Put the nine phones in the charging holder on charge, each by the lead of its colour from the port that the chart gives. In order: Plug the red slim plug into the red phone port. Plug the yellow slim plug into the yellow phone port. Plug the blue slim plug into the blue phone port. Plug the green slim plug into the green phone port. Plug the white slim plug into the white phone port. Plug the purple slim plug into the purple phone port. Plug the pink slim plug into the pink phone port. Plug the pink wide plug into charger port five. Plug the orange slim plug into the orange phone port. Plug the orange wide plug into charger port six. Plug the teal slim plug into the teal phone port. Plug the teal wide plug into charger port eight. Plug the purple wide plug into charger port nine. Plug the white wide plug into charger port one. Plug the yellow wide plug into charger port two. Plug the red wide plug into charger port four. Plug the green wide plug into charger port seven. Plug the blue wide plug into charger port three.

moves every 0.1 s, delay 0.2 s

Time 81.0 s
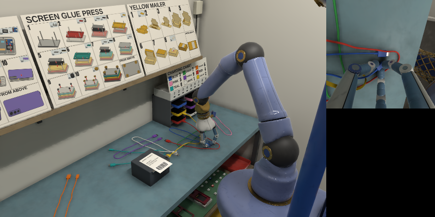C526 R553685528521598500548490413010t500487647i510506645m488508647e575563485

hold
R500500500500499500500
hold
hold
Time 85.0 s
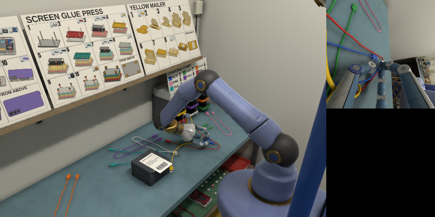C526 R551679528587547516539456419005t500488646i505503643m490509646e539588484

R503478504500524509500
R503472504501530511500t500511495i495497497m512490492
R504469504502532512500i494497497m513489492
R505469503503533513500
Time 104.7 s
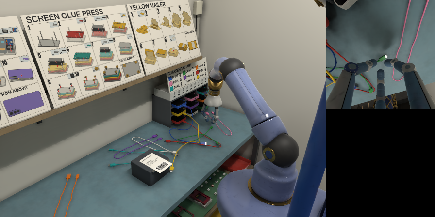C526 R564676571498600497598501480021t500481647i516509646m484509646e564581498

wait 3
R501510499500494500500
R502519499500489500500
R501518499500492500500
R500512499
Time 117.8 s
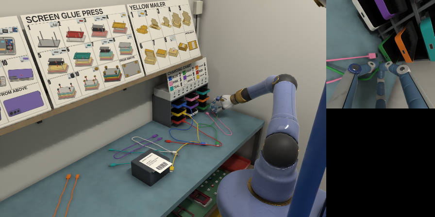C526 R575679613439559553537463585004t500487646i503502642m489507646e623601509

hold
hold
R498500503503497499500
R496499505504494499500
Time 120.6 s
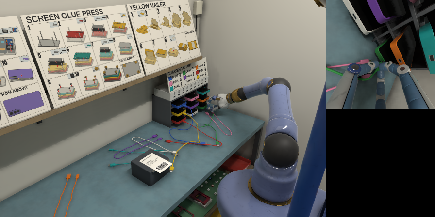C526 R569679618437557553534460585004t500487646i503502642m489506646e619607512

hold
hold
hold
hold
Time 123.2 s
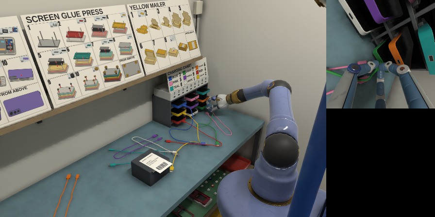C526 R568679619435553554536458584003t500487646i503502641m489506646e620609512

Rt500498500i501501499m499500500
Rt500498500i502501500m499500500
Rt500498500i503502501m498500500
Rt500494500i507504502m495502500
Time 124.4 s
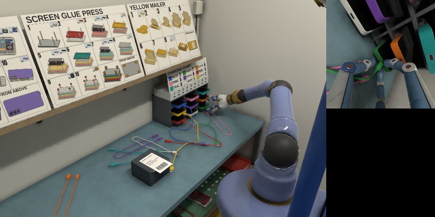C526 R569679618435553555536458583026t500478646i516509645m480511646e621609512

Ri509507503
R500500499i509507503
R503500496i509507503
R507499493
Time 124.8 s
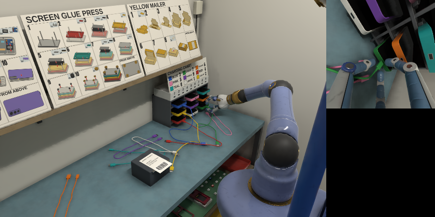C526 R569679618435553555536458583030t500478646i520511647m480511646e622609512

R511499490
R510500490i497498499
R506499493i494496498
R503499497i494496498
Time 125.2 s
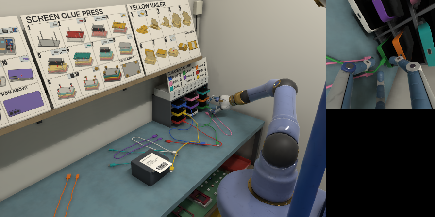C526 R573679614435553555536458583034t500478646i526516648m480511646e626606509

hold
hold
hold
hold
hold
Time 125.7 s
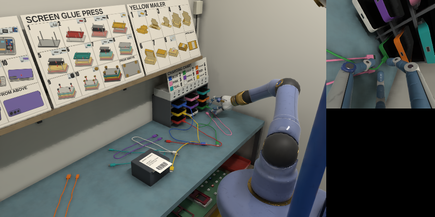C526 R573679614435553554536458583030t500478646i520512647m480511646e627606509

hold
R508494493t500504500i496497500m504498500
R518486484
R527477474500499500500t500504500i496497500m504498500
R528474466499496499500t500504500i495498500m504498500
R515478458498489497500t500504500i496498500m504498500
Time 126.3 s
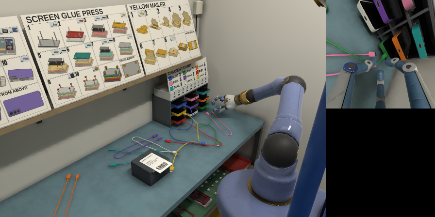C526 R581673607435553555536458583022t500481646i517509647m484509646e633599503

R496484453496482496500t500502500i497498499m503498499
R479492452496477495500t500505498i493496497m507496497
R469498454496475494500t500501500i498499500m501499500
R464501455497474493500t500503499i496498498m504498498
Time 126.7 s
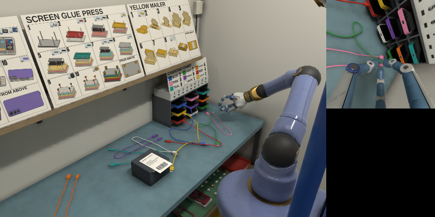C526 R580666587428558537513459590012t500486646i512507646m488507645e635586495

R463501455497473492500t500499501i502501501m498501501
R463501455498473492500i502501501m498501501
R462501455499474492500
R462501454499474492500
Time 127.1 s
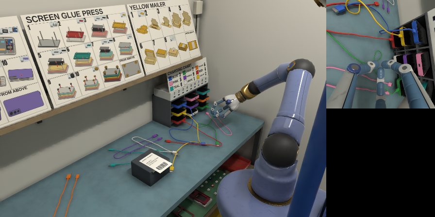C526 R564667567426567507474463589010t500487646i511506646m489506645e626580496

R462501454500474492500
R462501455501474493500
R462501454502474493500
R462501454503474493500
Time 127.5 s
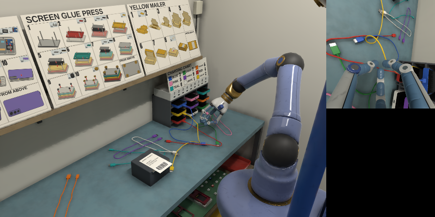C526 R547667546437575481438467572012t500486646i512507646m488507646e615575496

R463501454503474493500
R463501455504474494500
R463501455505475494500
R463501454505475495500
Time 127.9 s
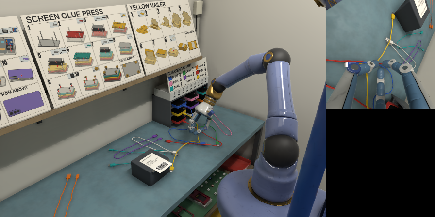C526 R530668526456582464413471540012t500486646i512507646m488507646e600570496

R464501454505475495500
R464501454506475496500
R464502455506475497500
R469506461506477498500
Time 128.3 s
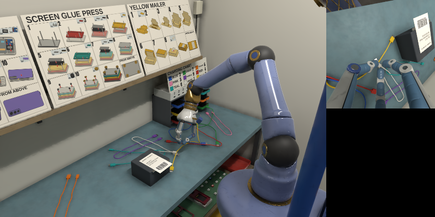C526 R512669502481589459403477496012t500486646i512507646m488507646e584568493

R476510469506480498500e473506498
R487515482505485499500e481508502
R495517494503490500500
R499511499501495500500
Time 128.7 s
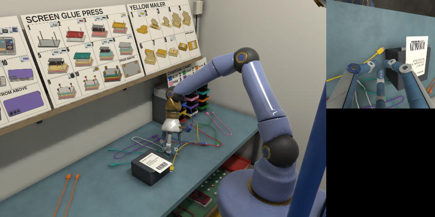C526 R504674491493592462407481470012t500486646i512507646m488507646e572571492

hold
hold
hold
hold
hold
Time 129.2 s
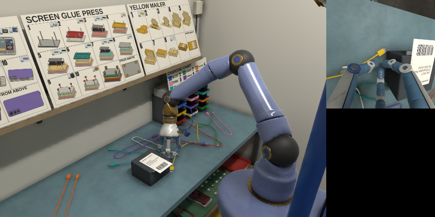C526 R503677491495593463408481466012t500486646i512507646m488507646e570572493

R501499501
hold
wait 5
R505506495500502500500
R509512489500504500500
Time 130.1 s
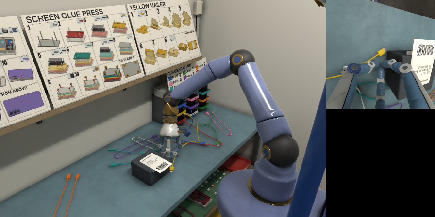C526 R503677491495593463408481466012t500486646i512507646m488507646e571572493

R508513490500503500500
R506513493500502500500
R503511496
R501507499
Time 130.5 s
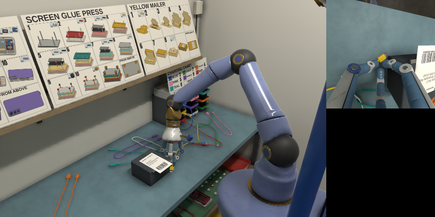C526 R507683488493593463407481470012t500486646i512507646m488507646e571572493

R499505499
hold
Ri501502501
Rt500499501
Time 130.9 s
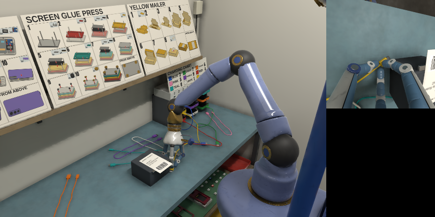C526 R507684487493592463407481470011t500487646i512506646m488507646e571573494

hold
hold
Rt500502501i497500500m501499501
Rt500504501i495498500m503498501
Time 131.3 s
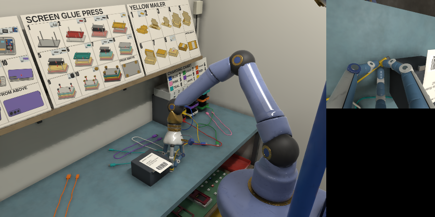C526 R507684487493593463406481470012t500487646i512506647m488507646e571573494

Rt500505500m504498500
Rt500500499i494497500m505497500
R501502500t500500499i493497499m501500499
R505502501
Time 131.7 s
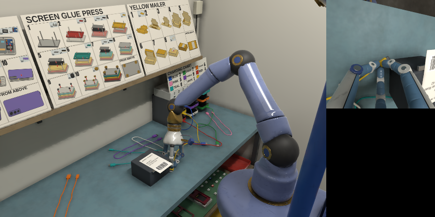C526 R507684487493593463406481470007t500489647i511506648m490506647e571573494

R511503502t500504499i494497496m505497497
R518503504t500507498i491493494m509495496
R523503505t500506498
R525502505
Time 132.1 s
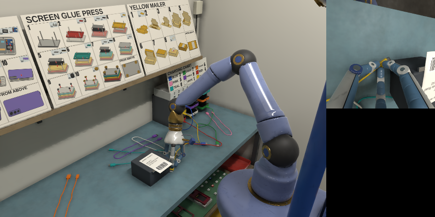C526 R510684488493592463407481470005t500491646i508507648m490507647e574571494

R526502505
R526502506
R525502506i493494496
R522502505
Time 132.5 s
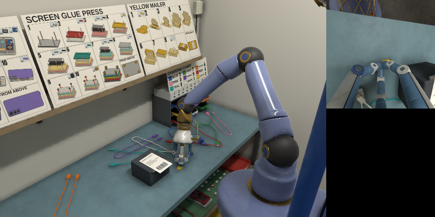C526 R520684490493593463407481470000t500494645i507506646m492505647e581569493

R518501504m507496496
R514500503
R510500502
Rt500500499i497498497m503498497
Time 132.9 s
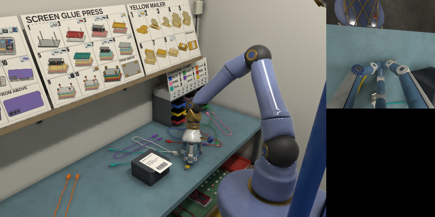C526 R529685492493593463407481470000t500493645i506504646m493504646e586567492

Rt500495500i503501499m497501499
Rt500491501i507504500m494504500
R501500500i507504501m494504501
Rt500494501
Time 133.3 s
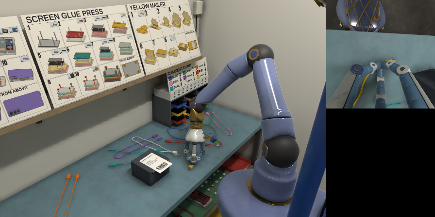C526 R531685492493593463406481470003t500490645i508505645m492505645e586567492

R500500500m497501501
R500496500t500496502
R500491500t500493502i503501501m495502501
R500487500t500492500i507504500m492504500
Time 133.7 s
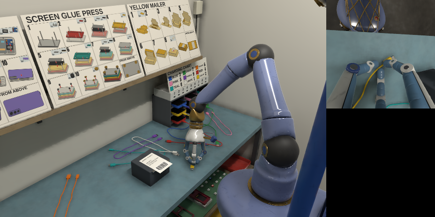C526 R531684492493593463406481470016t500484646i514508646m487508646e587566491

R500484500m494504500
R500483500
R500484500
R500491500
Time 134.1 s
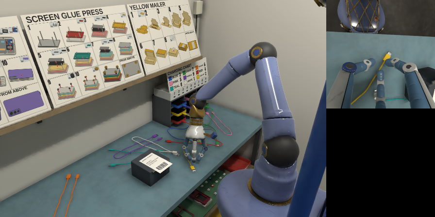C526 R531678493493593463406481470030t500476646i519511646m480511647e588563487

hold
Rt500501500
hold
R500499500t500502500i498499500m503498500
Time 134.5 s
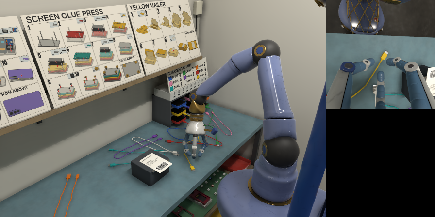C526 R531675493493593463406481470032t500476646i521512646m480512647e589562486

R500494500t500504500i496498500m505497500
R500489500t500504500i496498500
R500489500t500501500i500499500m501499499
R500491500t500501500i499499500m502499499
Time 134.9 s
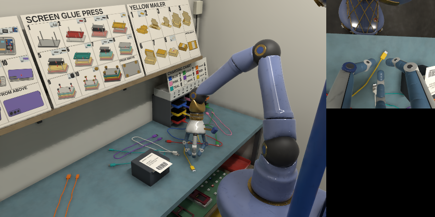C526 R531672492493593463407481470024t500480646i518511646m483510647e589560485

R500495500t500502500i499499500m500499500
R500498500t500501500m501499500
hold
Rt500501500i499500500m500501500
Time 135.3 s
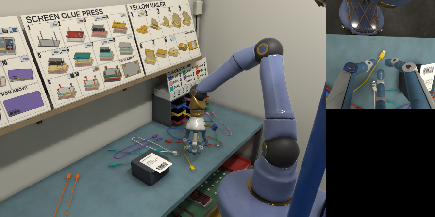C526 R531670492493593463407481470021t500481646i516509646m485509646e589559483

Rt500501500m501500500
B500508500
Rm499500500 B500520500
Rm499500500 B500531500
B499535500
B499531499
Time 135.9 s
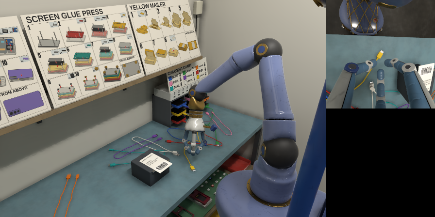C526 R527670488493593463407481470020t500482646i516509646m485509646e584559477

B500521499
hold
hold
hold
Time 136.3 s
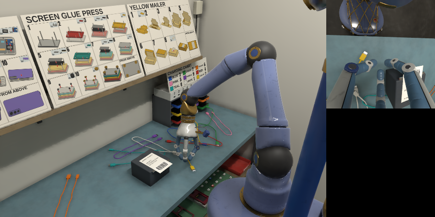C526 R520670479493593463406481470020t500482646i516509646m484509646e578559470

hold
hold
hold
hold
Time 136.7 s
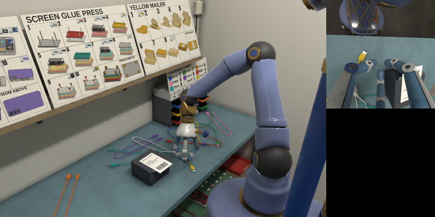C526 R520670479493593463406481470020t500482646i516509646m484509646e578559470

R499501502501497501500
R498502508503490504500e497501501
R497504514506482506500e494501501
R495506520508474508500e492502502
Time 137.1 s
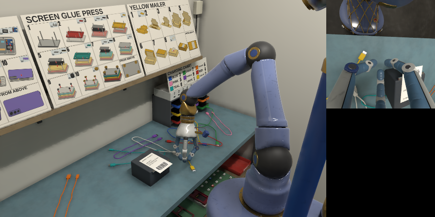C526 R519670481493593465409479463020t500482646i516509646m484509646e578560470

R494506525510468510500e490503502
R493507529512462510500e489502501
R492506531513458509500e487503501
R492505532513457507500e487503500
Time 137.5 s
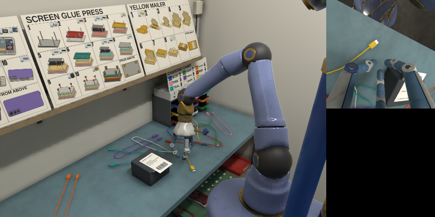C526 R517673492494597476441477423020t500482646i516510646m484509646e574561472

R492504532513458506500e487502500
R492503529513460504500e488501499
R493502525511465502500e489501499
R495500520509473501500e491501498
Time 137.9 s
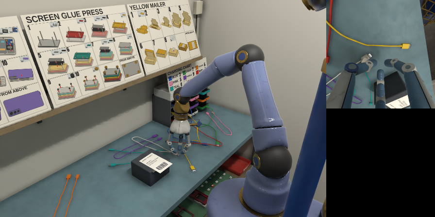C526 R514675505496599490494490401020t500482646i516510646m484509646e568563473

R497500513506481500500e494500498
R498499506504490500500
R499499503
hold
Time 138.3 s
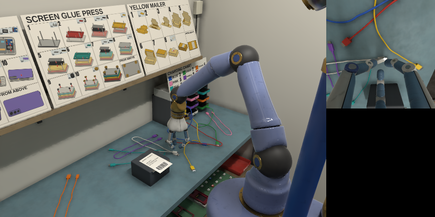C526 R512676513497600500531501405020t500482646i516510646m484509646e566563473

R500500500
hold
hold
hold
R500500499
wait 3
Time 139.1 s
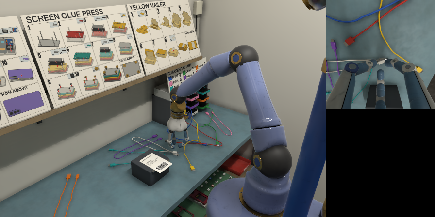C526 R512676513497600501531502405020t500482646i516510646m484509646e565563472

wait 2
R498500500499501496500t500504500i496498500m504498500
R495501500498501490500t500503499i496498499m504498499
R492503500497502485500t500501500i499499500m501500500
R491504500496504481500t500501500i499499500m501499500
R490504501495504479500t500504499i495497498m505497498
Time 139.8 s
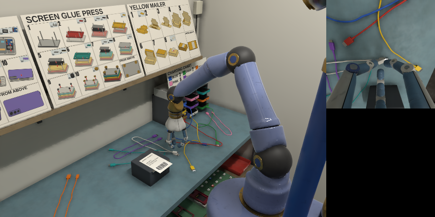C526 R511676513507600498530497405014t500485646i513508646m487507646e559567475

R490504501495503479500t500500501i500499500m501500500
R490505501495503478500t500503499i496497498m504498498
R491506500495503479500t500499501i502501501m498501501
R494509500496503484500i501501501
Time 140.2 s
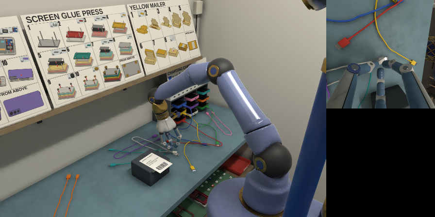C526 R508678513536593489521481404010t500486646i511506645m489506645e542582480

R499511499497502490500
R502510499499500495500
R503508499
R502504499500500500500
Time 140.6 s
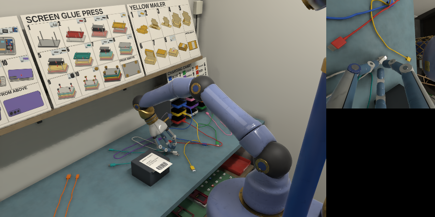C526 R507682512554582483513471405012t500486647i512507646m488507646e533595481

R501501500
hold
hold
hold
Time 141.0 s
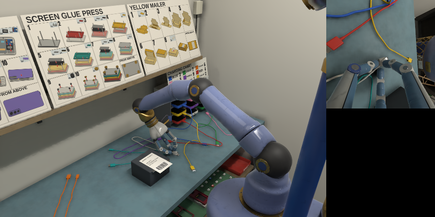C526 R507683512555582483513471405012t500486647i512507646m488507646e533595481

Rt500503500i498499501m501499501
Rt500505500i496498501m503498501
Rt500505500m504498500
Rt500505500i495497500m505497500
Rt500505500i494497500m505497500
Rt500505500m503498500
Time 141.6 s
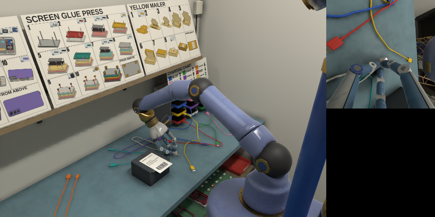C526 R507683512554582483513471405004t500491647i509505647m491505647e533595481

Rt500500499i493496499m500500499
Rt500505498i494496497m506496497
Rt500509496i490493493m511493494
hold
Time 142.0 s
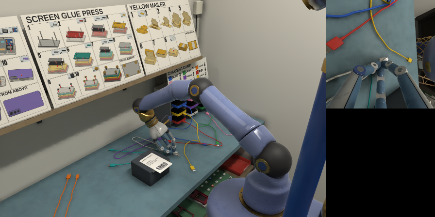C526 R507683512554582483513471405001t500492648i506504649m492505648e533595481

Rt500507497i492495495m508495496
Rt500506497
hold
hold
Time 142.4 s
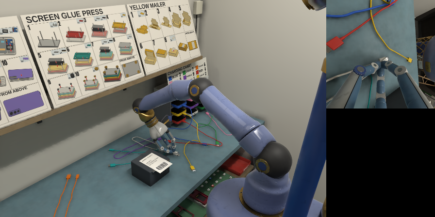C526 R507683512554582483513471405000t500494648i506504648m494504647e533595481

hold
R500501499
R499502497
R498503495
R496504493t500507496i490494494
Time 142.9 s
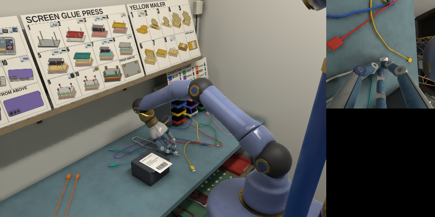C526 R507683512554582483513471405000t500494648i506504648m494504647e533595481

R494505491m508495495
R494505489t500508496i489494493
R493505489
R493505490
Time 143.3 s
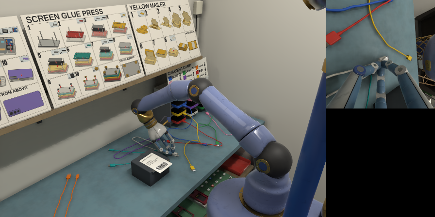C526 R505683509555582483513472405000t500494647i507504648m495504647e532594480

R496505493
hold
hold
R500505499
